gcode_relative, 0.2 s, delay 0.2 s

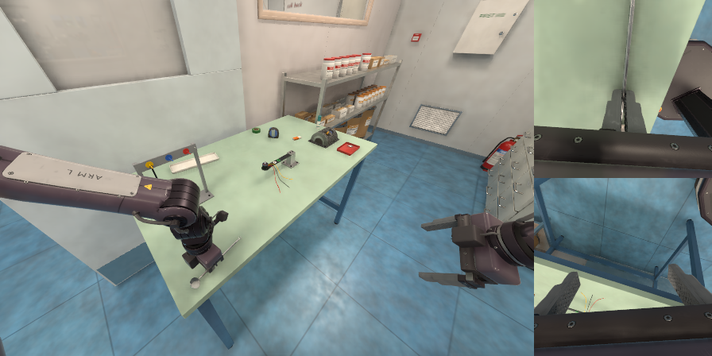R 377 -347 988, 40 29 -87, -87 41 -27, 110. L 376 192 835, 0 0 -100, -56 -83 0, 4. Base. Camera 139 4 1369, 78 5 -62, 7 -100 0

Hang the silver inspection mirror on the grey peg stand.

T1 G91 G1 X17.3 Y40.2 Z6.1 A-1.7 B-5.0 C6.4 S58.8
T2 G91 G1 X4.4 Y0.2 Z23.5 A0.1 B-1.1 C-0.5 S0.4
